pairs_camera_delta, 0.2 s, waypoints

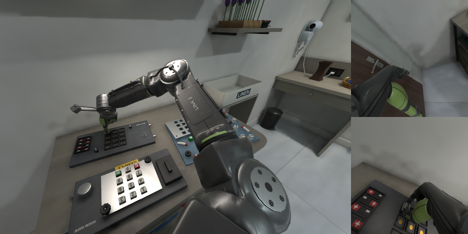R -353 62 655, -19 85 50, -39 -53 75, 6, tips 15 32 124, 16 60 125, 6 45 63, -10 43 56, -22 41 51. L -555 341 -49, 0 82 58, 81 34 -48, 96, tips 15 12 123, 21 -106 124, 4 -106 125, -13 -107 122, -28 -104 102. Base. Head -54 35. Camera 477, 0 -82 -58

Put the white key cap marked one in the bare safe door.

R: position x=+1 y=-1 z=-1 rotation rx=+0.0 ry=-0.2 rz=+0.0 grip=-6 thumb thumb_x=+1 thumb_y=+11 thumb_z=-3 index index_x=+1 index_y=-10 index_z=-3 middle middle_x=+0 middle_y=+0 middle_z=+0 ring ring_x=+0 ring_y=+0 ring_z=+0 little little_x=+1 little_y=+0 little_z=+0 | L: position x=+0 y=+0 z=+0 rotation rx=+0.0 ry=+0.0 rz=+0.1 | base forward=+0 left=+0 turn_left=+0.0
